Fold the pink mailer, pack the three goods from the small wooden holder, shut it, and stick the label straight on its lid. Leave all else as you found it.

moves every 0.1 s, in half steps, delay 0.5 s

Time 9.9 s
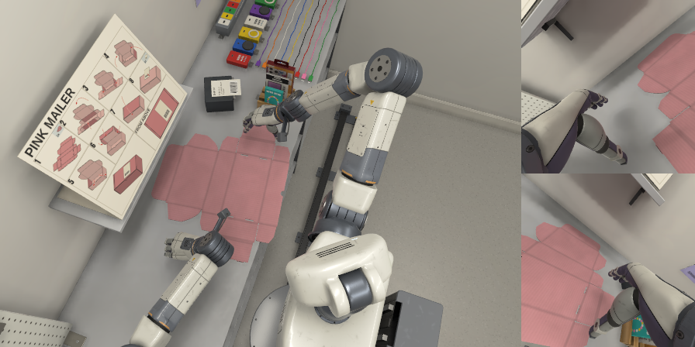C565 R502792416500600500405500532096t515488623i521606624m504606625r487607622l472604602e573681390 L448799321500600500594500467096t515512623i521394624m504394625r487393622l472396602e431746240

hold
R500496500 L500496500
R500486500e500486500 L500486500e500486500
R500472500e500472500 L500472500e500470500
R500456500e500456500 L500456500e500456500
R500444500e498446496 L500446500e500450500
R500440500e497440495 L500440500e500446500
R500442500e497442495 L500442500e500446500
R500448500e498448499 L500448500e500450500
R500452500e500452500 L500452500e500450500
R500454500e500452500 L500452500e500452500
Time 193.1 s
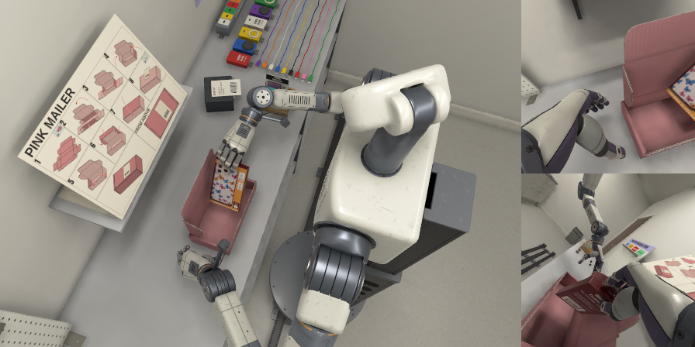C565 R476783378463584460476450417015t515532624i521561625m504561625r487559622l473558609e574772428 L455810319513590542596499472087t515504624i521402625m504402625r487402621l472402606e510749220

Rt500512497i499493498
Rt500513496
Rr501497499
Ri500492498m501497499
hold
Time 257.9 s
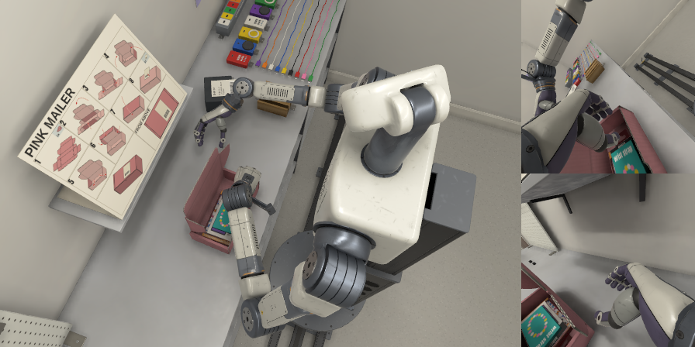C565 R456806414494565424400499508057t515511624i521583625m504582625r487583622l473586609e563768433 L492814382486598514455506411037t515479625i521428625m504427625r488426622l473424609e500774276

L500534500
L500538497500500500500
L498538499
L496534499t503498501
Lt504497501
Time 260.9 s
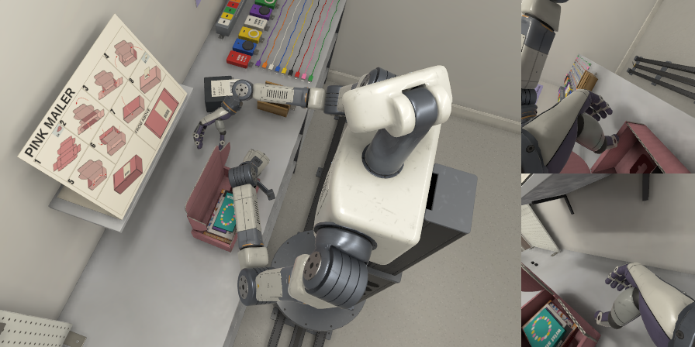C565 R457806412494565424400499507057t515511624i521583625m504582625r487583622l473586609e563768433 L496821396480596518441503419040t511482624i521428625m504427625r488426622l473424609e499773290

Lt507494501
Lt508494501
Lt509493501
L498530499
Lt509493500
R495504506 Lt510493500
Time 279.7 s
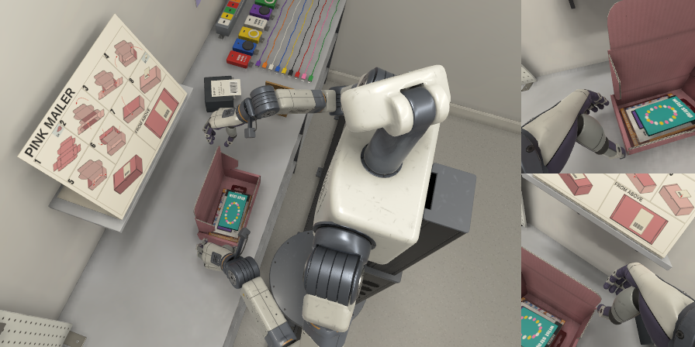C565 R468772398483597483403486520032t515523625i521570626m504570625r488571622l473573609e567768434 L467818330510590543598498481088t515505625i521402626m504402626r487402622l473405607e529765233

hold
L500500500
hold
hold
R501500498
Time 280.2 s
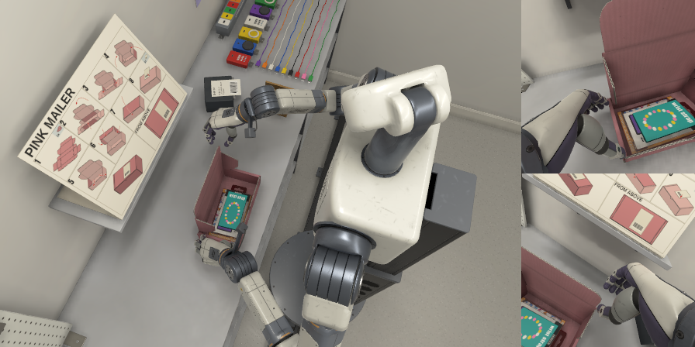C565 R468772398483597483403486519032t515523625i521570626m504570625r488571622l473573609e567768433 L467819332510590543598498481088t515505625i521402626m504402626r487402622l473405607e528766235

hold
hold
hold
L500510503500502500500
L502522507
L502528507500502500500
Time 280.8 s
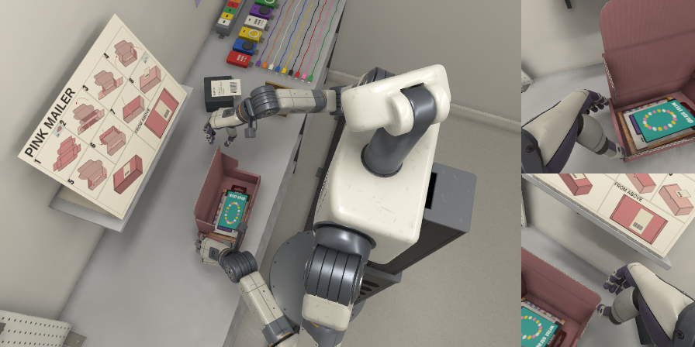C565 R468772398483597483403486519032t515523625i521570626m504570625r488571622l473573609e567768433 L467819332510590543598498481088t515505625i521402626m504402626r487402622l473405607e528766235

L502526504
L504522501
Lt499495501i500501500m500501500
L506520502t499490502i500503501m500502500
Lt499487502i500505501m500503500
Lt499488502m500502500r500505500l499500500
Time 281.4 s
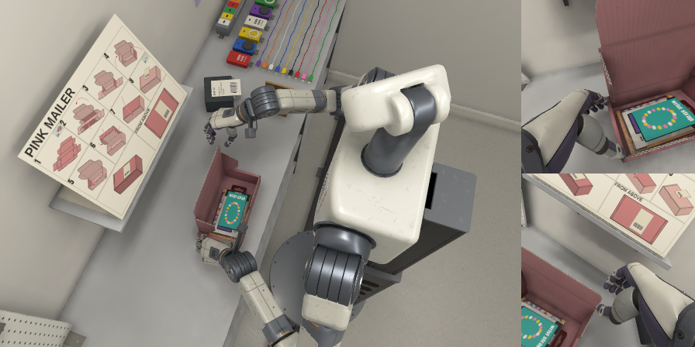C565 R468772398483597483403486519032t515523625i521570626m504570625r488571622l473573609e567768433 L466821333510590543598499479090t515506624i521402626m504402626r487402622l473405607e528767236

hold
Lt498490502i499504501
R495500503 Lt498491502m500499500
Lt498492501i499503500
R496502505 Lt498490502i500504501l500498499
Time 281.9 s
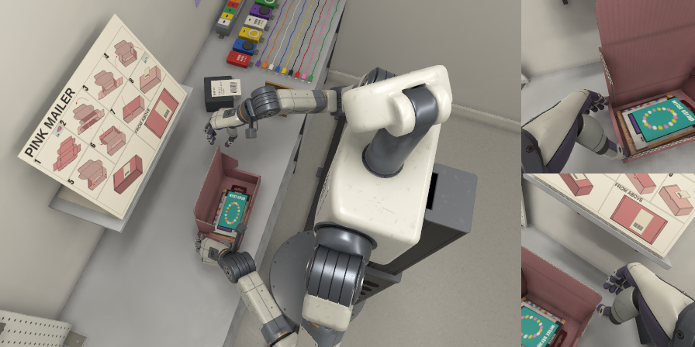C565 R468772398482597483403486519032t515523625i521570626m504570625r488571622l473573609e567768433 L466821333511589543598498479088t517506624i521401626m504405626r487403622l473405607e527767236

R497502503 Lt499487502i500505501m500501500
Lt499488502
Lt499487502
R494504489503502500500t500504499i500497499m500499499r500498500l500497500
R486510464510506498500t501508499i500494499m500498500
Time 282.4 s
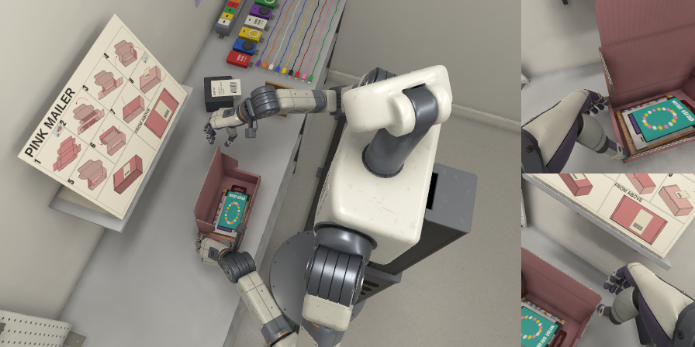C565 R468772398482597483403486519032t515523625i521570626m504570625r488571622l473573609e567768433 L466821333511589543598498479089t517506625i521402626m504404626r487406622l473408608e527767236

R480514440517510499500t500502500i500498500m500499500r500496500l500496500
R477516429521512497500t500506499i500497499m500498500
R477516426523512498500t500498500i500501500m499500500r500496500l499496500 Lt499489502
R477516429523512498500t500504499i500498499m500499499
R480514440518510500500t500499501i500499501m500497500
R488508465t500502500i500499500m500499500
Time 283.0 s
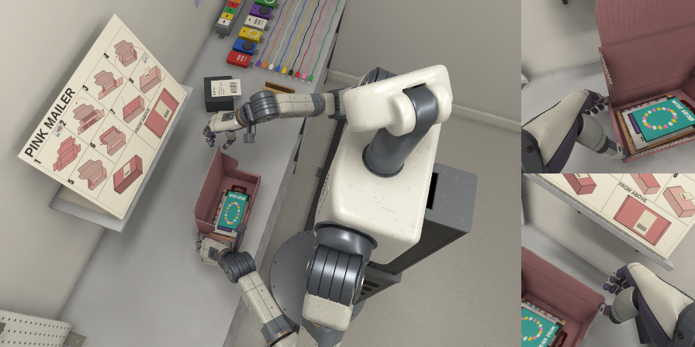C565 R467774393483598489404485522024t515529624i521566625m504568625r488569622l473570609e562771428 L466821333511590543598498479088t517506625i521401626m504405626r487406622l473408608e527767236

Rt501508498i500496499m500498500
Rt500501500i500499500m500500501
R497502503t500504499i500498500m500499500r500496500l500496500
Rt499499501i500498501m500496500r500495500l500494500
Rt499501501i500497500m500495500r500495500l500494500
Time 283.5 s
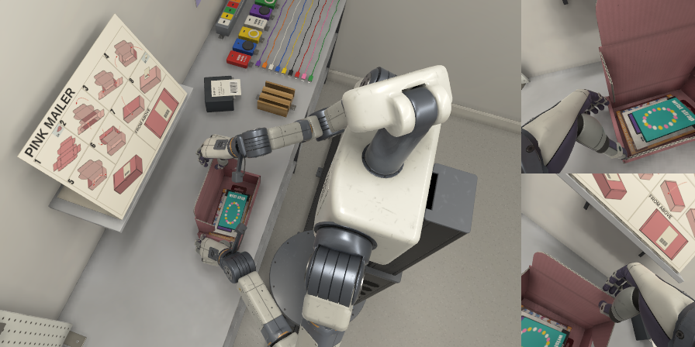C565 R462776378483598505406482528020t515530624i521565625m504566625r488565622l472566609e551775414 L466821333511589543598498479088t517506625i522402626m504405626r487406622l473408608e527767236

Ri500496500m500495500r500495500l501494500
Rt500502501i500496500m500495500r500495500l500494500
Rt500504500i500496500m500495500r500495500l500494500
Rt500505500i500496500m500495500r500495500
Rt500505500i500495500m500495500r500495500
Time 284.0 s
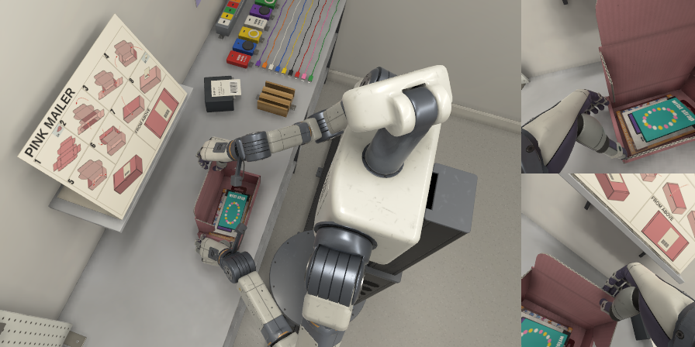C565 R462777378483598505406482527013t515534624i521561625m504562625r488560622l472561610e551775414 L466821333511589543598498479088t517506625i521402626m504405626r487406622l473408608e527767236

Rt500501500m500495500r500499500
Rt500502499m500499500r500499499l500499499
Rt501509497i500498499m500499499r500498499l500498499
Rt502516494i500495497m500498498
Rt502518493i500493497m500497498r500497499l501500500
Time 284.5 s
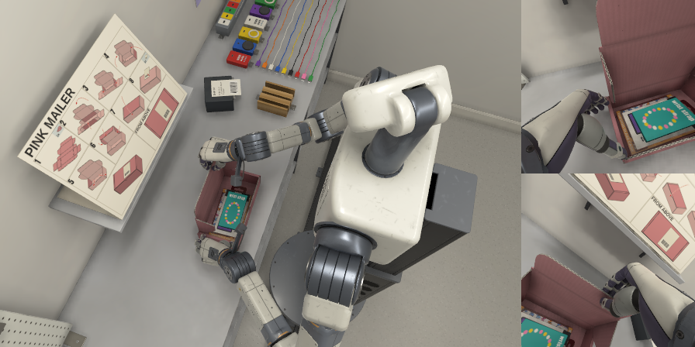C565 R462776378483598505406482527002t515538625i521555625m504555625r488553622l472554610e551775414 L466821333511589543598498479088t517506625i521402626m504405626r487406622l473408608e527767236

Rl501499500
R499502502502500507500m501496498r501496498
R499504502505500518500
R499506502509502532500i499493497
R499508502510502538500r500497499
R499514502511502539500
R497520503511500539500e556500517 Lt498488502
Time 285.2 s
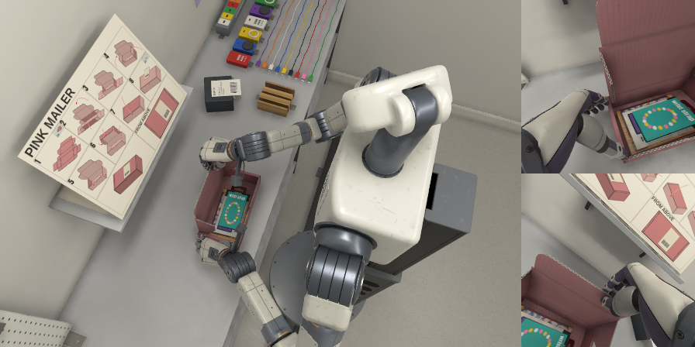C565 R462777379482598506406481527000t515540624i521553625m504553625r487553622l472553609e551775415 L466821333511589543598498479088t517506625i521402626m504405626r487406622l473407608e527767236

R497528503511500539500t501516494r501495498e556500515
R497536503508500539500e557500510
R502546501510502538500e559502499
R506560502508502536500e558502495
R508570499508500531500t501508497i500495498m500497498r500497499l500497499
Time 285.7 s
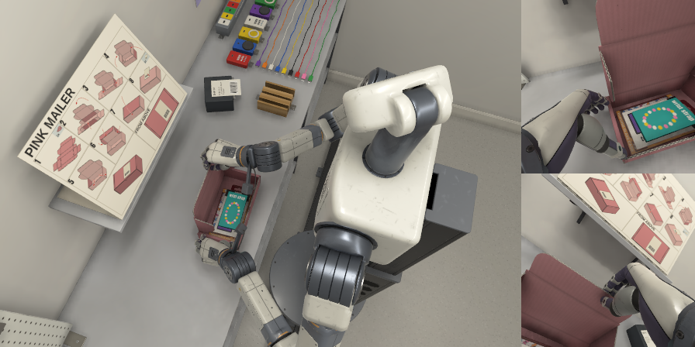C565 R461777379456589514415453524000t515540624i521553625m505554625r487555623l472554610e563776417 L466821333511589543598498479088t517506625i521402626m504405626r487406622l473407608e527767236

R506580500503500521500t500499500i500498499m500499499r500499500l500499500
R502566501499500513500t500496501i500501500m500501500r500502500l500503500 L502520504
R499552502498500506500t500495500i500503500m500503500r500504500l500506500
R499542502t500498500i500501500m500501500r500502500l500503500
R497540503t500497500i500502500m500502500r500503500l500504500
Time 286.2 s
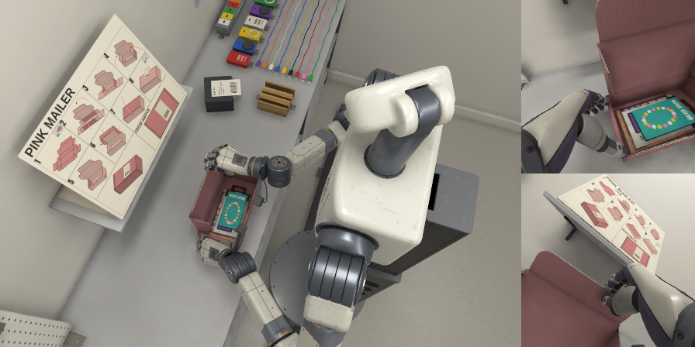C565 R463782378431569522434427518000t515543623i521556626m504556625r487556623l472555610e575776418 L467821332511589543598498479086t517504625i521402626m504405626r487406622l473407608e527767236

R497536503t500494501i500504500m500504500r501507499l500507500
Rt500494500i499505499r501506499
Rt500494500m500502499r500503499
Rt500498500m500500499
Ri500499500m500499500
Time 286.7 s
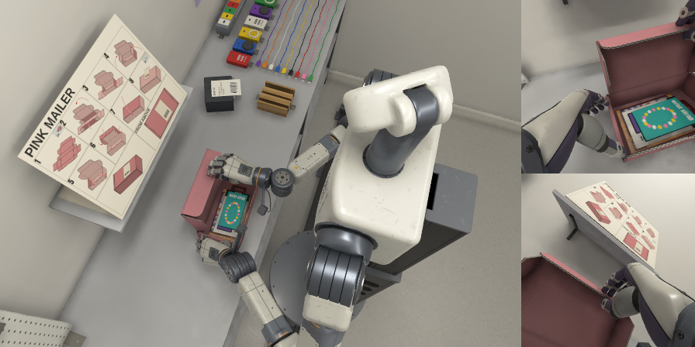C565 R463791378426563522439423517010t515536624i521560626m504561626r487559623l472560610e578776417 L467821332511589543598498479086t517505625i521403626m504405626r487406622l473407608e527767236

Rm500498500
R497504503497500495500t500498500i501501500m499500500r500502500l500502500
R504498501495500490500i501502500
R510490501496500486500t500495500i501505500m500504500r500505500l500504500
R513486501496502486500i500505500
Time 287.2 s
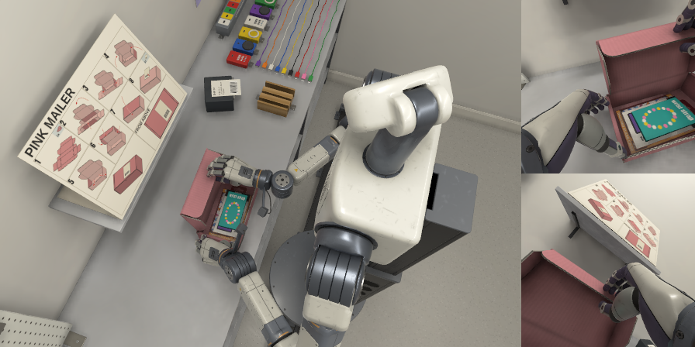C565 R463794378426564522439423517021t515530624i520565625m504566625r487564622l472566610e578776417 L467821332511589543598498479086t517505625i521403626m504405626r487406622l473407608e527767236

R511484499495502485500t500495500i500507500m500505500r500505500l500505500
R511486499495500485500i500506500m500504501
R511484499495500482500t500495500i500507500m500506500r500505500l500505499
R511482499495500482500i499503500m500505500
R510480498494500479500t500494500i499502500m500506500r500506500l500505500
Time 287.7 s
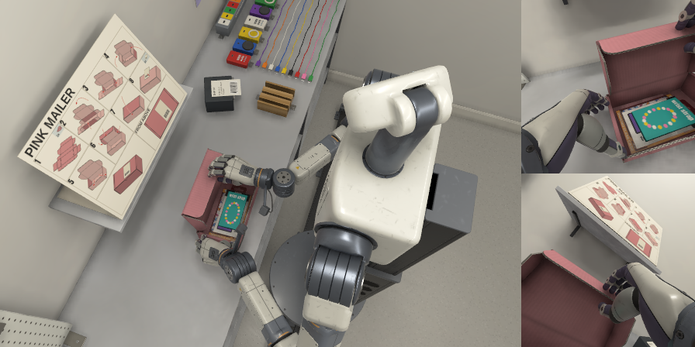C565 R466792377430569521434427519029t515526624i522569625m504570625r487569622l473570610e580776417 L467821332511589543598498479086t517505625i521403626m504405626r487406622l473407608e527767236

R508480497494500479500m500501500r500503500
R507480498494500479500t501495500i500503500m500502500r500505500l500505500
R505482497494500479500
R500486497494500479500t500495500i500505500m500504500r500505500l500505500
R493490496493500478500t500496500i500503500
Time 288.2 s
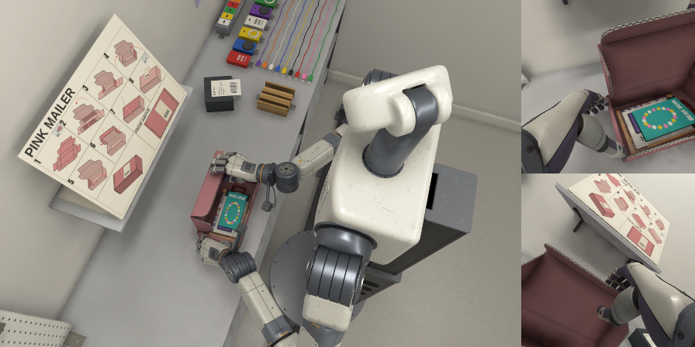C565 R469788377440578518425438522043t514519624i521577625m504578625r487575622l473577609e580776417 L467821332511590543598498479086t517505625i521403626m504405626r487406622l473407608e527767236

R486494495493500478500t500494500i500505500m500505500r500505500l500505500e455506490
R481496494493500478500
R477500496494500476500t500495500i500505500m500505500r500505500l500504500
R476504497494500476500
R470512501494500473500t500495500i500505500m500505500r500505500l500504499
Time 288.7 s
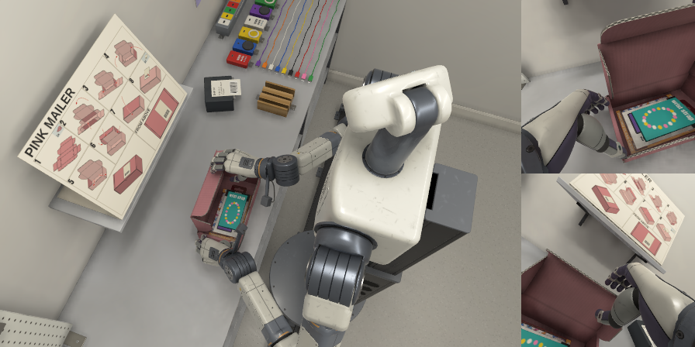C565 R471784375454588514416452524054t515513624i521582625m504582625r487582622l473584609e576777415 L467821332511590543598498479086t517505625i521403626m504405626r487406622l473407608e527767236

R465522504491500471500t500496500l500503499
R462528510489500470500t500496500i500504500m500504500r500504500l500504499
R464530511491500474500
R475524510495500482500
R483516507496500489500
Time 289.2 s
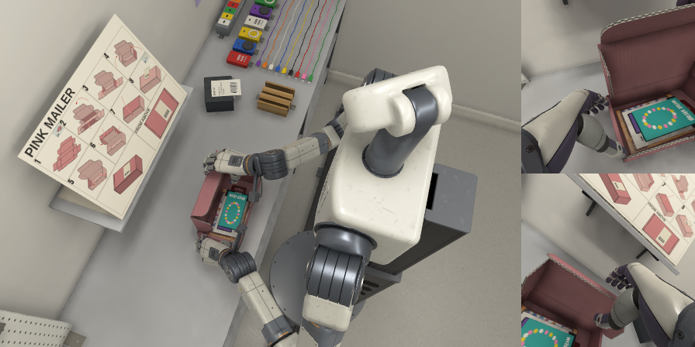C565 R467784374472595509408470526067t515506624i521588625m504588625r487589622l473590609e564778411 L467821332511590543598498479086t517505625i521403626m504405626r487406622l473407608e527767236

hold
R495504503
hold
hold
hold
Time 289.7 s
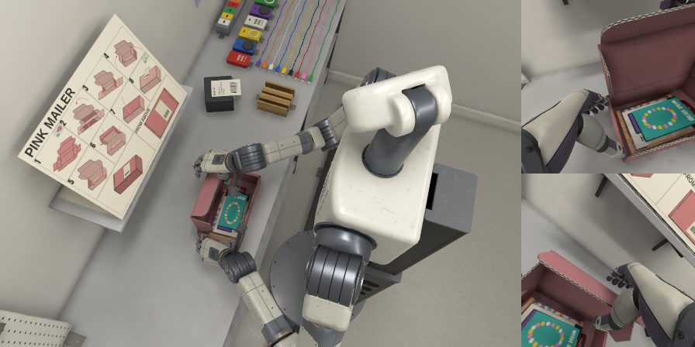C565 R462790375490599503404489528075t515502624i521592625m504592625r487592622l473592608e555777409 L467821332511589543598498479086t517505625i521403626m504405626r487406622l473407608e528767236

R531504492498500490500
R563504483494500479500e518504497
R578502478491500468500e502498510
R571500482489500461500e483492514
R565508483487500457500e480492511
R564522481489500458500i500499500e494498498
R554536481493504475500m501499500 Lt498489501
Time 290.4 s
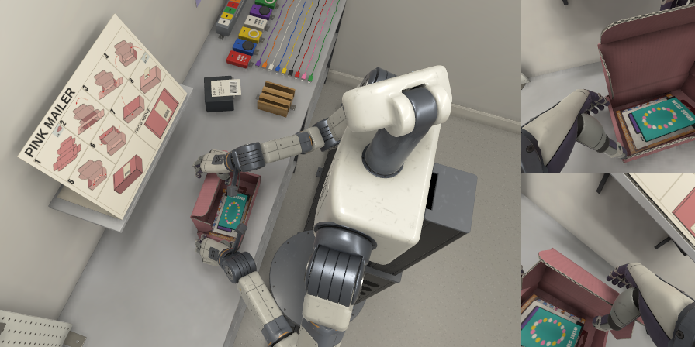C565 R467791374496600501404495528075t515502624i521592625m504592625r487592622l473592608e556778408 L467821333511589543598498479086t517505625i521403626m504405626r487406622l473407608e528767236

R541548483500508494500i501497501
R523546488505510515500i501496501m500499500 Lt497491501
R510542495509508529500i501494501 Lt495500500i500495499m500497500r500495500l499495498
R498542499512506537500i501492501 Lt494500499
R493542502514502539500t500504501i501491501 Lt493500499
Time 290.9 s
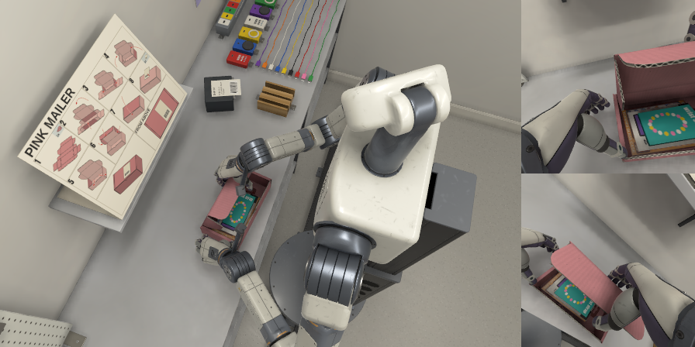C565 R484793369524597493407525528077t515502624i520595625m504592625r487592622l473592608e555777409 L467822333513589543598496479084t519505625i521406627m504405626r487406622l473407608e527767236

R483544504512500529500t500505501 Lt493499499l500498499
R472550508i500492501 Lt492497500
R458552511498500496500t500504501 Lt491497500
R454550513495500485500i500492501e460498503 Lt491497500
R465534509495498485500t500503500e463498503 Lt490497500
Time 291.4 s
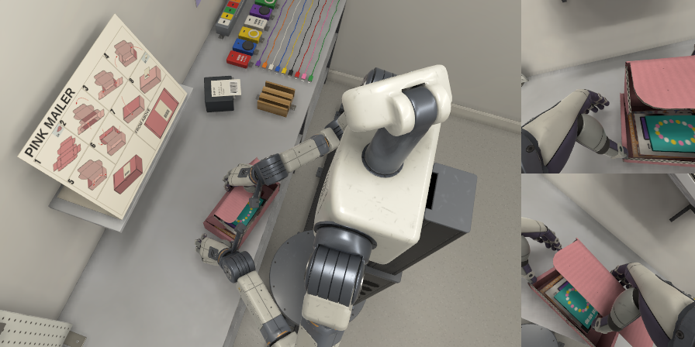C565 R485802368502600499406502535079t515499624i521594625m504592625r487592622l473592608e569778411 L466822333512589543598497479090t519507624i521402626m504402626r487402622l472402606e527767236

Lt490496500
R495528503
Lt489497500
Ri500497500 Lt489497500
R499516502i500498500 Lt488496500
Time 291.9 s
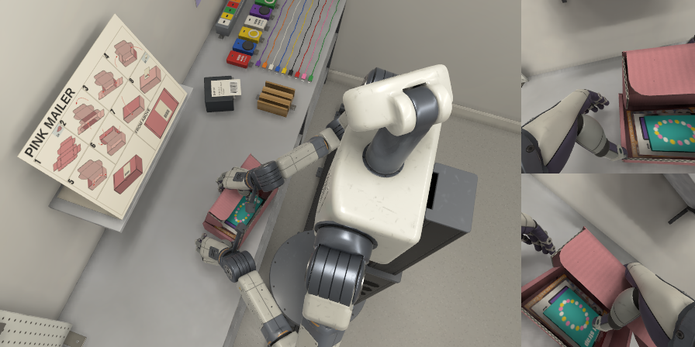C565 R478809370499600500406499535074t515502625i521590626m504592625r487592622l473593608e565777413 L467822333512589543598497479089t518506624i521402626m504402626r487402622l472402606e527767236

R499496502i500499500
R499472507501504493500i500499500 Lt487496500
R501448514501512498500
R506430521503520503500i500499500
R512424526503526505500 Lt487493500
R505434531505524507500t500500501i500502500e486500495 Lt487493499
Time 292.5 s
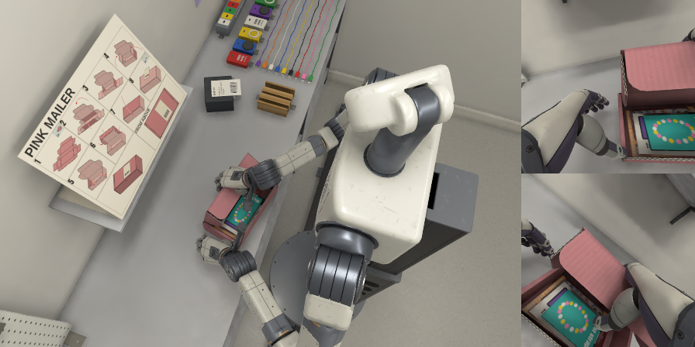C565 R478809370499600499406500534073t515502624i521590626m504592625r487592622l473593608e565778413 L467822333512589543598497479089t517505624i521402626m504402626r487402622l472402606e527767236

R491452529506518508500t500498500 Lt487493499
R479470524505510507500i500502500 L501508496
R480484514503504505500 L501490496t487493499
R489494506 L500478500499508504500t487493499
L498478509500518503500t495497500
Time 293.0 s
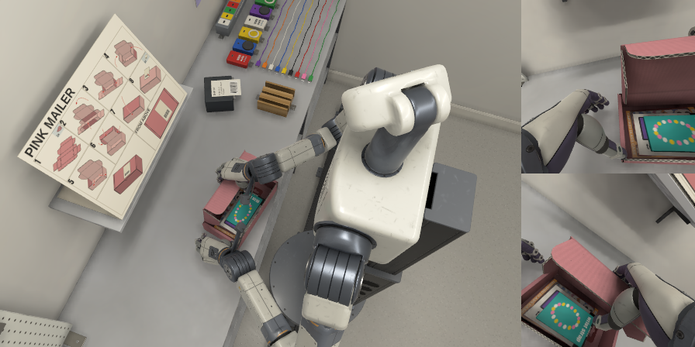C565 R479795374499600501411498547072t515504624i521589626m504592625r487592622l473593608e563778410 L467822333512589543598497480089t516506625i521402626m504402626r487402622l472402606e527767236

L497486516500528503500t508504501
L497498519500530500500t510505501
L497500513t508504501
Lt504502500
R500502500 L500500500500502500500
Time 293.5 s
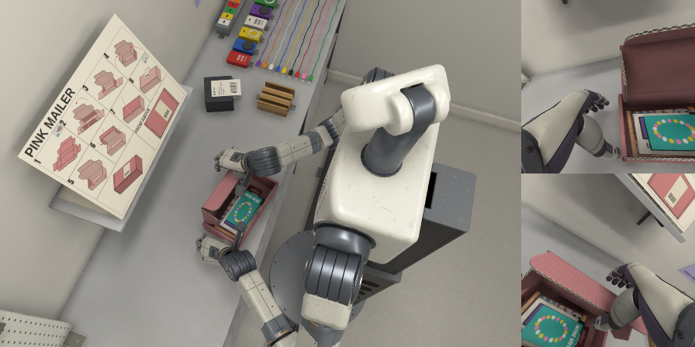C565 R476790378494600504415493552075t515502624i521591626m504592625r487592622l473593608e560778411 L467819333513590542597497477082t504499623i521402626m504402626r487402622l472402606e525766235

hold
hold
L499502502500502500500
R501502498 L499502504498504499500
L498502509500510497500
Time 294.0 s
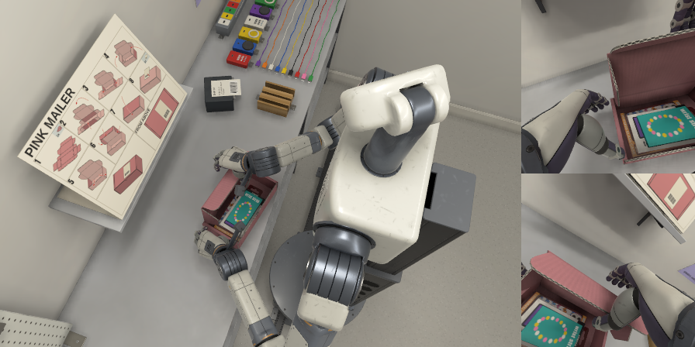C565 R476790378494600504415493552075t515502624i521591626m504592625r487592622l473593608e560778411 L467818336519590540593497463088t514505625i521402626m504402626r487402622l472402606e517764233

L498502511500514497500
L498502509500514500500
L499502504500508500500
hold
hold
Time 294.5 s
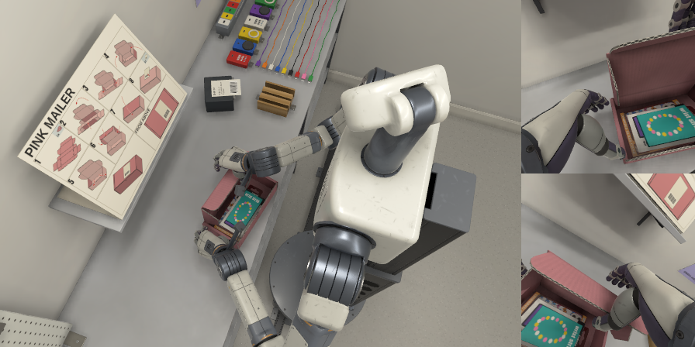C565 R476790378494600504415493552075t515502624i521591626m504592625r487592622l473593608e560778411 L467818336520590539592497460088t515505624i521402626m504402626r487402622l472402606e515763234

hold
hold
hold
hold
R501500498
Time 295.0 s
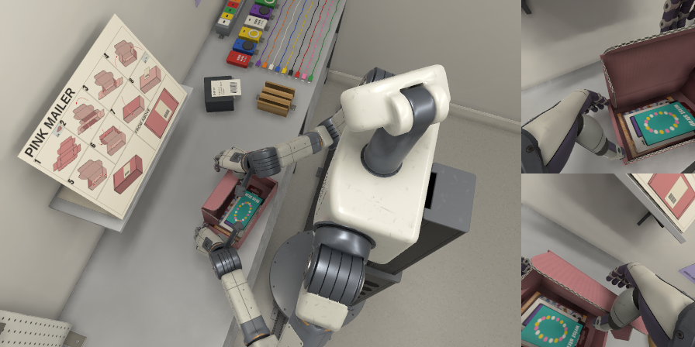C565 R476790378494600504415493552075t515502624i521591626m504592625r487592622l473593608e560778411 L467819338524590537589496454088t515505624i521402626m504402626r487402622l472402606e512762234

R503500497
hold
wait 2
R512500492 L504510501
R526498485 L510518504
R523498486 L510524504
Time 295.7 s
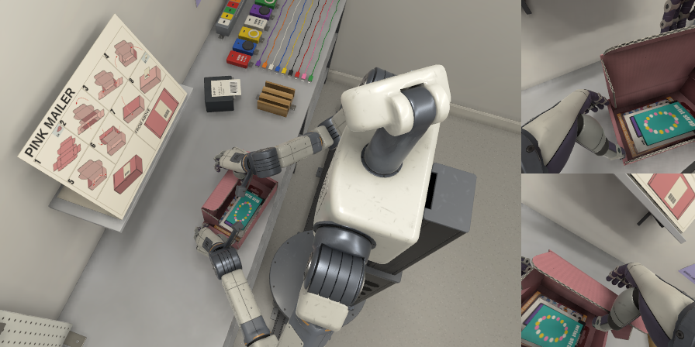C565 R477790378494600504415493552075t515502624i521591626m504592625r487592622l473593608e561778411 L467819338524590537589496454088t515505624i521402626m504402626r487402622l472402606e512762234

L506522502
R501500498 L503520500
hold
Lt500499500i499500499
hold
Lt499498500i498500499
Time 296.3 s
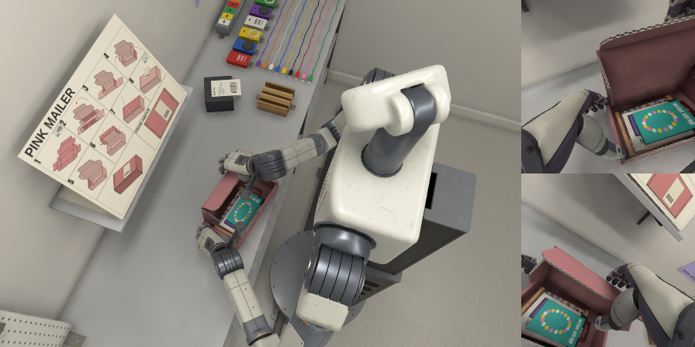C565 R480790375494600504415493552075t515502624i521591626m504592625r487592622l473593608e563778410 L468821338523590538589497454088t515505624i522402626m504402626r487402622l472402606e513763234

hold
L504518501497500497500t499497501
R496500502
Lt499496501i498500501
R495502503 Li498500501
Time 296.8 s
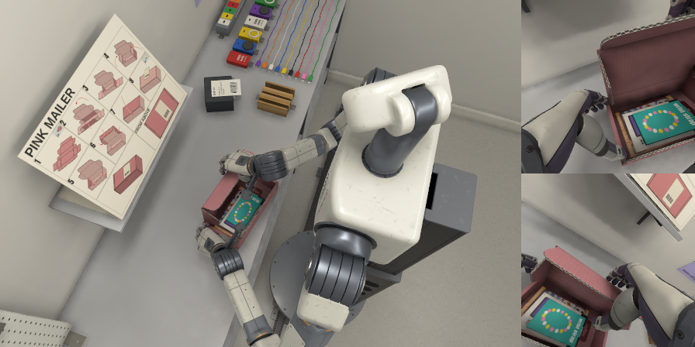C565 R481790375494600504415493552075t515502624i521591626m504592625r487592622l473593608e563778410 L467821338523590538589497454089t515506624i522402625m504402626r487402622l472402606e513763234

hold
Lt499496501
Li498500500
R492500501500496500500 L503518497497496497500t499495501
R479500500500486500500 L501518493497486497500
R466500500500478500500 L501518490497478497500
R460500500500476500500 L502516489498474499500
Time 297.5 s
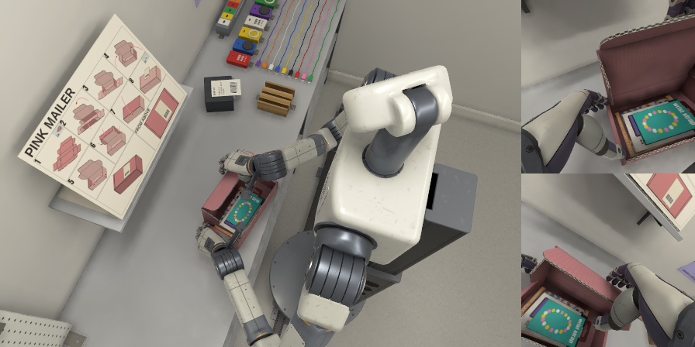C565 R480790376494600504415493552075t515502624i521591626m504592625r487592622l473593608e562778410 L467821339522590538589498454089t515506624i521402626m504402626r487402622l472402606e513763234

R463500497500476500500 L504516490500474500500i501500500
R461500496500476500500 L504514490499474502500t498494500
R470500495499480502500 L505514491500478503500
R482502500499488502500 Lt498494500
R494502500
hold
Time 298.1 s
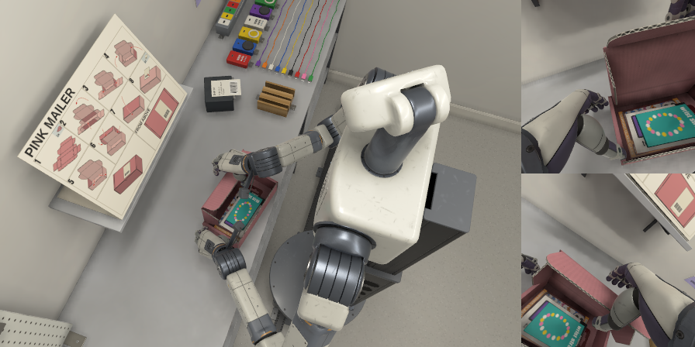C565 R474790375494600503409493540075t515502624i521591626m504592625r487592622l473593608e558777413 L467821337520590540594495465089t516506624i519402626m504402626r487402622l472402606e520766236

hold
hold
Lt499494502
Rt500501500
hold
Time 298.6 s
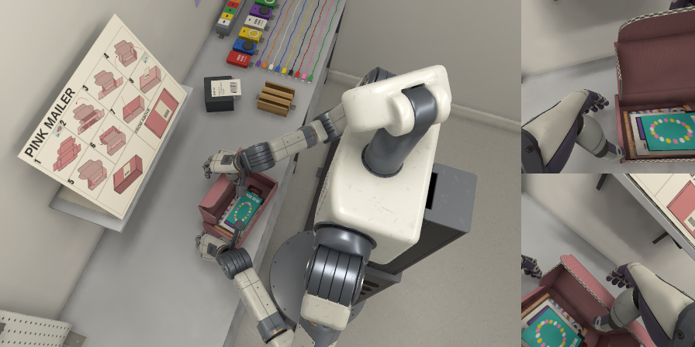C565 R470790374493600502405493530075t515501624i521591626m504592625r487592622l473593608e556776415 L467821335516589542597494475088t515505624i521402626m504402626r487402622l472402606e524768237

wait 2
R519502503500514500500 L505498504499502504500
R537502506501528498500e522508484 L505484507499506504500
R552502508498536499500e531512477 L504482511502516504500
R550500509500536500500e528510477 L502488513503526503500t500501500
R536500505500524500500 L501504511502532501500t501504499
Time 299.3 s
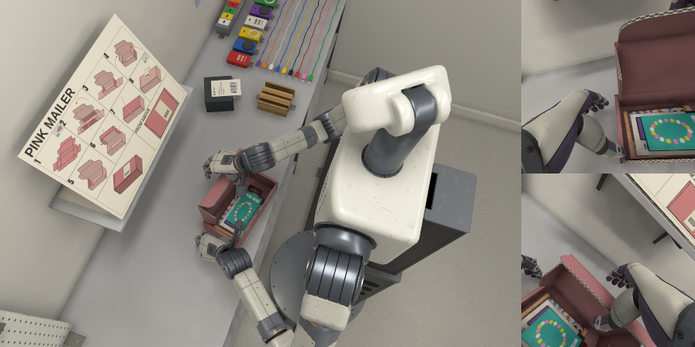C565 R470790374493600502405493530075t515502624i521591626m504592625r487592622l473593608e556776415 L467821335516589542597494475087t515504625i520402626m504402626r487402622l472402606e524768237

L501512511500530500500t501505499
R502500501 L501520508500520500500
R499502502 L500526506
L503522503
hold
